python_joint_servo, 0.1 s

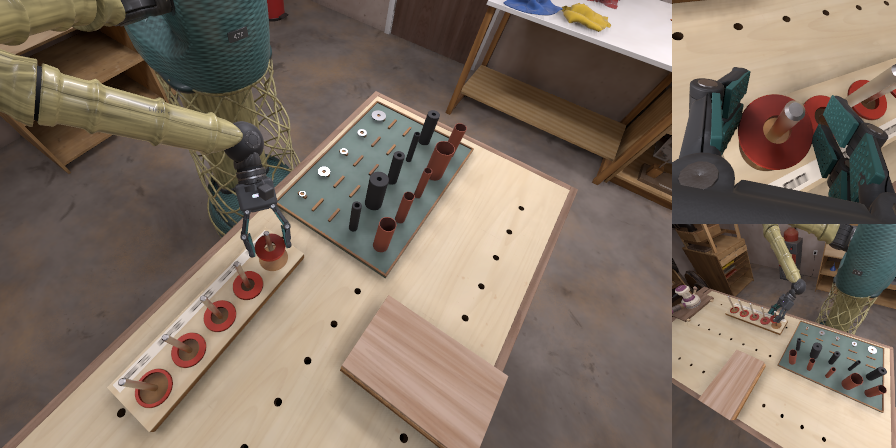R joints 120 43 38 128 -141 -70 -59, 724 -263 1020, 68 -27 -68, -36 -93 1, 70. Torso joints 740. Base. Camera 1072 -382 1697, -37 35 -86, 63 78 4
arm.servo_j([2.098, 0.759, 0.667, 2.228, -2.458, -1.221, -1.037])
arm.gripper.move(0.070)
torso.move(0.740)
base.move(0.000, 0.000, 0.000)

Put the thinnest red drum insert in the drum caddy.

arm.servo_j([2.042, 0.745, 0.658, 2.211, -2.515, -1.219, -0.995])
arm.gripper.move(0.060)
